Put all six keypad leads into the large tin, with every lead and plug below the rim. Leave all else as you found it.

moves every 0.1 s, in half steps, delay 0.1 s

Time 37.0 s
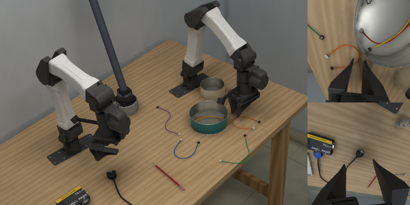C537 R427804579500600504532497595075 L552830646501600501445500583028

L500516500
L502510501500500500472
L500508500
L499508502
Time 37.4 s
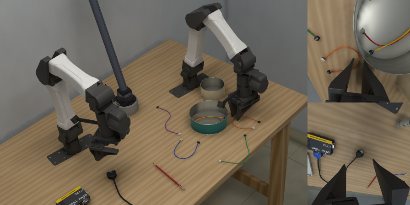C537 R427804579500600504532497595075 L552832646501600501445500583013

hold
hold
hold
hold
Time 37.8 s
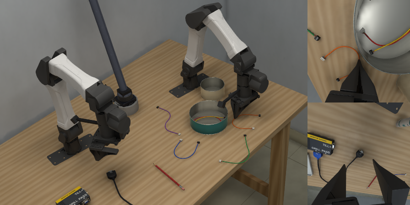C537 R427804579500600504532497595075 L552832646501600500445500583000

L502498501
L502486501500502500500
L502464501498506499500
L502440501495508496500
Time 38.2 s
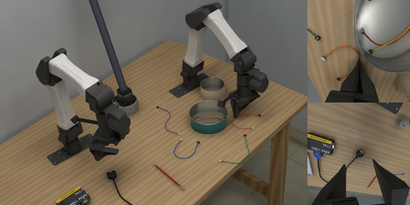C537 R427804579500600504532497595075 L552829646500600500446500584000

L501414498493512496500
L498396499491514495500
L498382499489518497500
L493376502487520496500
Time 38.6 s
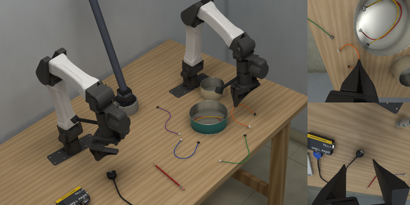C537 R427804579500600504532497595075 L553811646504600494454507588000

L481386501489520495500
L463400499491520495500
L443424495492520498500
L425444492492520498500
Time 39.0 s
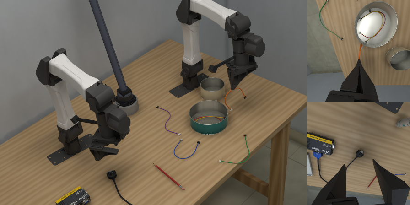C537 R427804579500600504532497595075 L547792645505599487466514593000

L410470487494520498500
L400486486496518499500
L405498488500516500500
L421502491500512500500
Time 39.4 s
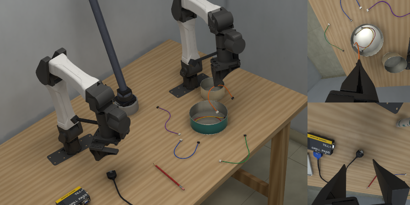C537 R427804579500600504532497595075 L529788643504599484477517596000

L443504493500508500500
L462504495
L480502498500502500500
hold
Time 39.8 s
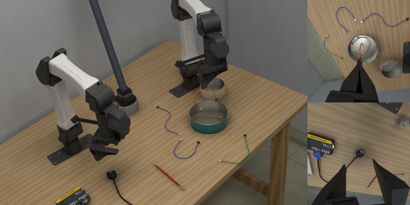C537 R427804579500600504532497595075 L521789642503599483481517597000

hold
hold
hold
hold
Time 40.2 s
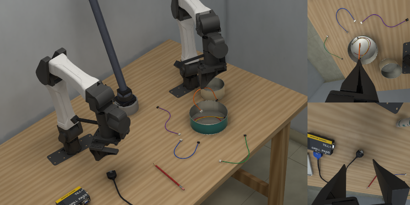C537 R427804579500600504532497595075 L521789642503599483482517597000

hold
hold
hold
L500516500
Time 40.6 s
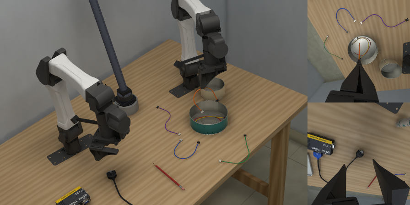C537 R427804579500600504532497595075 L521789642503599483482517597000

L498538499
L499568502502500501500
L498592506506500500500
L497608516512500502500
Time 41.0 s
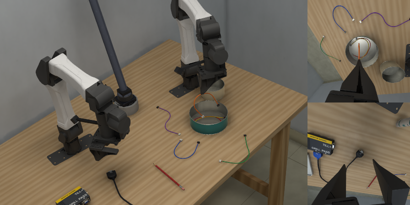C537 R427804579500600504532497595075 L520800642503599485482515597000

L499614523516500503500
L498614527518500503500
L496606526518500501500
L496582520515500500500
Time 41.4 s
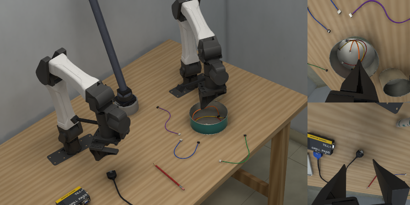C537 R427804579500600504532497595075 L520821646501600496481505598000

L498556514510500501531
L500528506
hold
L500500500
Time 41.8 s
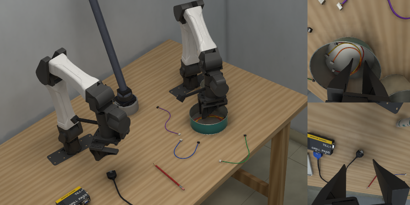C537 R427804579500600504532497595075 L519828648501600500481500598031

hold
hold
L501486498502502501500
L498468493502508501500
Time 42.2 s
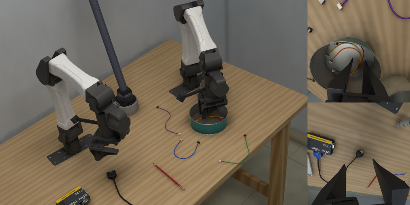C537 R427804579500600504532497595075 L519827648500600500482500598031

L493444481500514500500
L485430468500520500497
L475440444500522500500
L465460423501522498500
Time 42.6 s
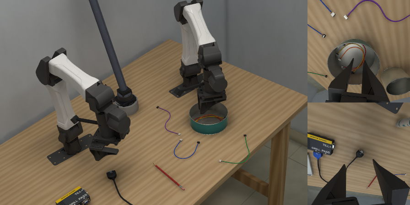C537 R427804579500600504532497595075 L517816641500600500493500600028

L456482403501522498500
L449496393500522500500
L446506388502522501500
L446510388502520501500
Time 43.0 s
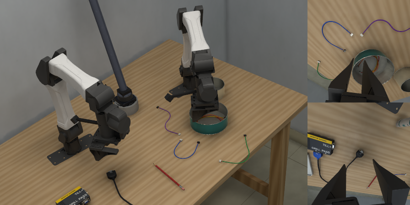C537 R427804579500600504532497595075 L508814622501600500507500600028

L448520388500520500500
L451528393500520500497
L457534406502520501500
L464534420502516501500
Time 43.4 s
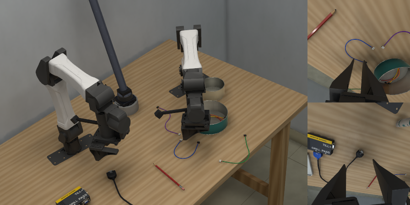C537 R427804579500600504532497595075 L499818601501600500520500598025

L474526446502512501500
L486516471
hold
L499504498
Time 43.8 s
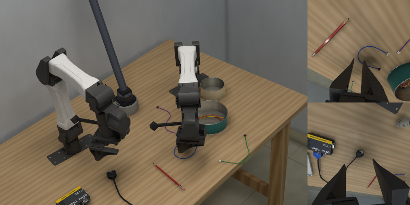C537 R427804579500600504532497595075 L496822594501600500525500597025

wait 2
L498518499500504500500
L498534499500506500500
L500542500500506500500
L499542502499506502500
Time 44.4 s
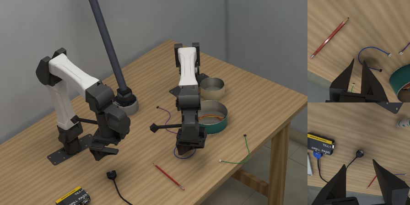C537 R427804579500600504532497595075 L496826594501600500527500596025

L499538502
L498530499502504501500
L498518499
L501512498500500500475
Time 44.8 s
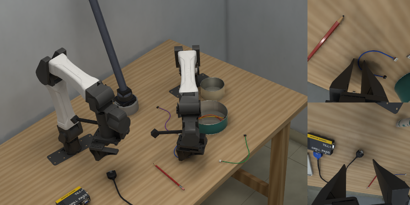C537 R427804579500600504532497595075 L495832594500600500530500596025

L501514498
hold
hold
hold
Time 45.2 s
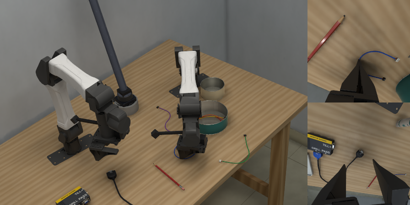C537 R427804579500600504532497595075 L495832594499600499529501596000

hold
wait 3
L501504502501502498500
L503494503501504498500
L505476510499508498500
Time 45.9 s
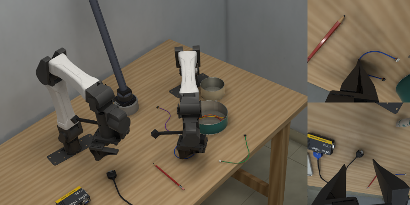C537 R427804579500600504532497595075 L495831594499600499530501596000

L509458517497512497500
L514436523494516498500
L517422532492518498500
L526412545490522497500
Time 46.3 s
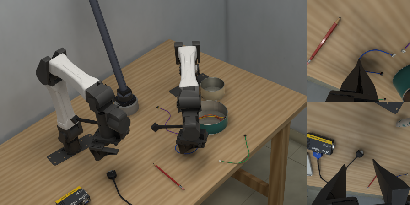C537 R427804579500600504532497595075 L497823597500600497537503593000

L533408558489524497500
L537406565489526497500
L537412570489526497500
L540420575491526495500
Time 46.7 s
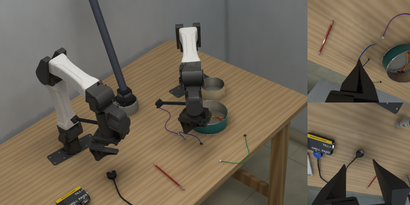C537 R427804579500600504532497595075 L503806607501599489551509586000

L544428582492528493500
L545444587493526494500
L548456592495526494500
L548472592499524496500
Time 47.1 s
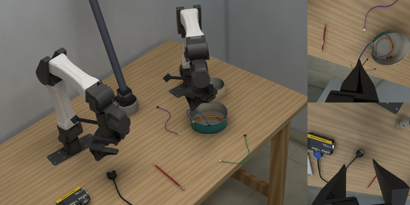C537 R427804579500600504532497595075 L511793623503599483565511575000

L547486587499522496500
L541494577501520496500
L533498562501516496500
L524500545501512496500
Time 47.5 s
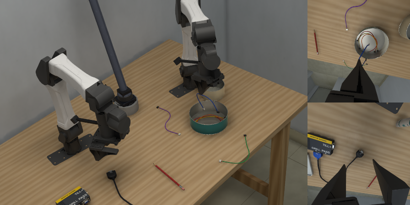C537 R427804579500600504532497595075 L520791638503598483575509565000

L514500529501508498500
L507500517
hold
hold
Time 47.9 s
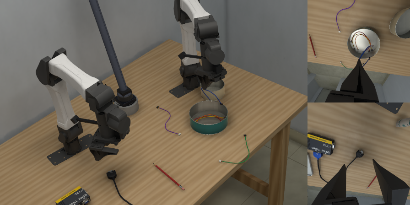C537 R427804579500600504532497595075 L523791643504598483578507562000

hold
hold
hold
hold
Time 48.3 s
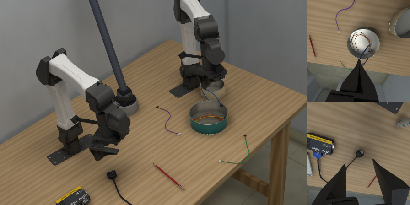C537 R427804579500600504532497595075 L523791643504598483578507562000

hold
hold
hold
L493512504
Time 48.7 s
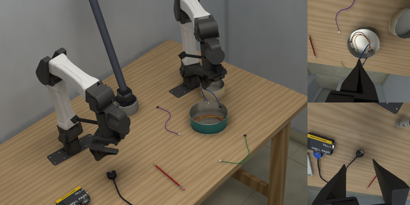C537 R427804579500600504532497595075 L523791643504598483578507562000

L486530506502500501500
L483560509504500501500
L481586507508500502500
L485602500512500502500
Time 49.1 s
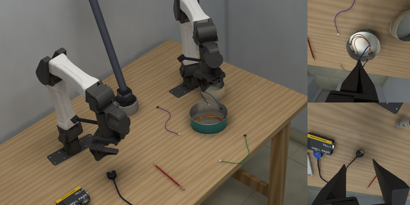C537 R427804579500600504532497595075 L520798644503599485578507562000

L490610491516500503500
L493610483518500503500
L493602481516500503500
L496578486514500502500
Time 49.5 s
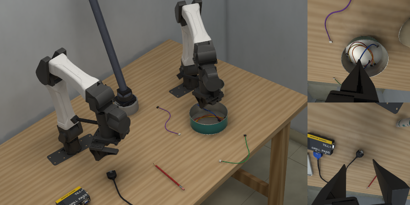C537 R427804579500600504532497595075 L518818642501600495578502562000

L498554491510500501531
L499526498
hold
hold
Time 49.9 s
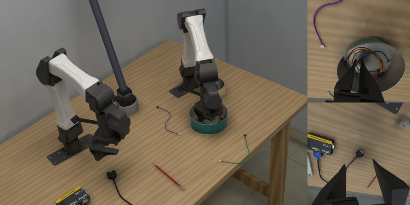C537 R427804579500600504532497595075 L518827641501600500578500562031

hold
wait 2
L498486499500502500500
L496466501500506500500
L489440501500514500500
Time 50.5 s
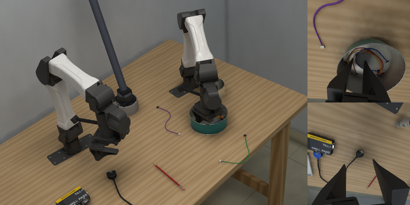C537 R427804579500600504532497595075 L517826641500600500579499561031

L480424502500520500500
L471434506500528500500
L462454507500534500500
L458482508500538500500
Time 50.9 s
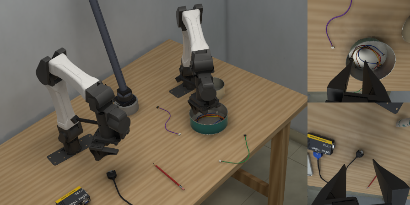C537 R427804579500600504532497595075 L513814641500600500587500549031

L452502508500542500497
L449512510500544500500
L449516510500542500500
L450518508500542500500
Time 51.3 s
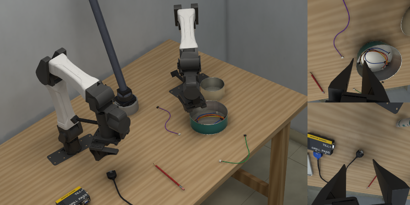C537 R427804579500600504532497595075 L504814643501600500597499524028

L450518508500542500500
L450518508500544500500
L450518508500544500500
L450518508501544498500
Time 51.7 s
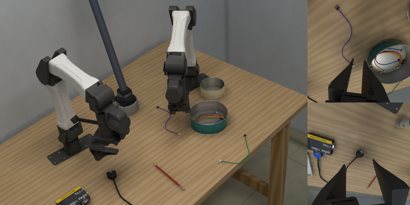C537 R427804579500600504532497595075 L494817644500600500600500496028

L450518508500542500497
L454516507500538500500
L461512505500532500497
L474510505500522500500
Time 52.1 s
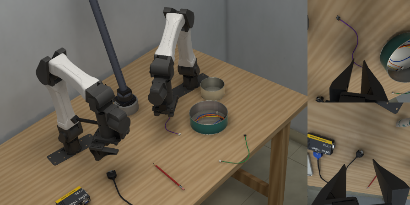C537 R427804579500600504532497595075 L485820645500600500596500471025

L485506502500512500500
L494502500500506500500
hold
hold
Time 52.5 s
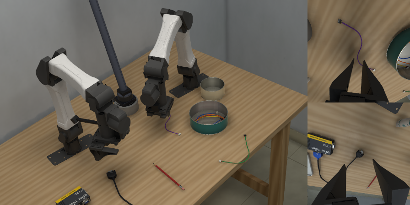C537 R427804579500600504532497595075 L483821646500600500593500464025

L498518499500498500500
L498536499500496500500
L499546498500494500500
L499546498
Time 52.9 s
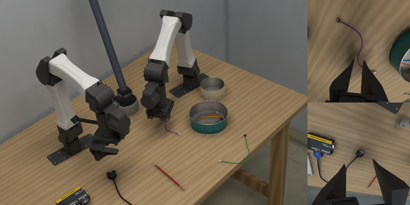C537 R427804579500600504532497595075 L482827646500600500594500466025

L498536499500496500500
L499526502
L500516500
L500510500500500500475
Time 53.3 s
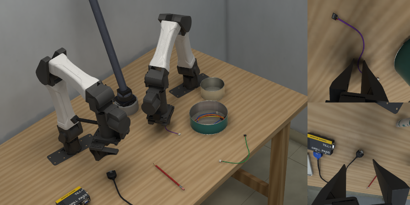C537 R427804579500600504532497595075 L482832646500600500594500467025

hold
L501510498
hold
hold
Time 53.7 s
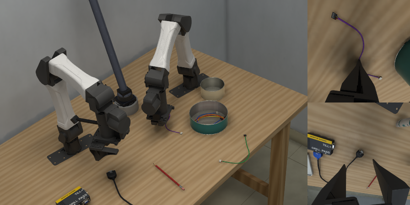C537 R427804579500600504532497595075 L482832646499600500594501467000

hold
hold
L501500498500502500500
L502490499498504499500
